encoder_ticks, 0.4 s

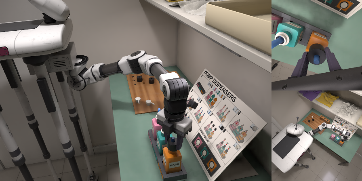R joints 21 109 91 66 72 97 -124, 592 -511 161, 0 0 -100, 59 -81 0, 40. Torso joints 586. Base. Camera 406 -1012 703, 11 85 -52, 98 -17 -6
2290,3288,3086,2795,2868,3149,642,40,586,0,0,2048

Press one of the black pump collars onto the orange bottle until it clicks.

2292,3284,3089,2796,2870,3145,641,29,586,0,0,2048
